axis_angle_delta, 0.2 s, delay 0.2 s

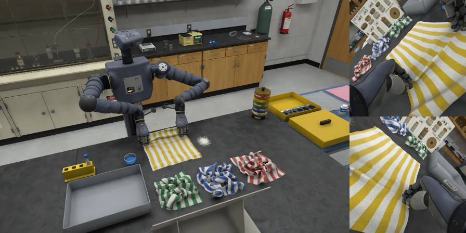R 422 -35 16, 1 0 -100, 100 -7 1, 0, tips 16 39 125, 23 52 126, 4 52 125, -13 47 121, -28 49 109. L 438 188 16, 0 0 -100, -95 32 0, 0, tips 14 -36 125, 18 -50 125, 3 -52 126, -13 -47 122, -28 -49 109. Base. Camera 1549 -281 899, -79 31 -52, 40 92 -5

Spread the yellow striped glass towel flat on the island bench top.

right position: 0.3 -0.1 1.2; rotation: -0.67 0.74 -0.02 0.4; thumb: 0.1 2.3 -0.9; index: -0.3 -1.2 -0.5; middle: 0.1 -0.5 -0.3; ring: 0.0 0.0 0.0; little: 0.0 0.1 0.0
left position: 0.3 0.3 1.2; rotation: 0.50 0.40 0.76 0.7; gripper: 0.0; thumb: 0.3 -2.4 -1.0; index: 0.1 1.3 -0.6; middle: 0.1 0.7 -0.3; ring: 0.0 -0.1 0.0; little: 0.0 -0.1 0.0
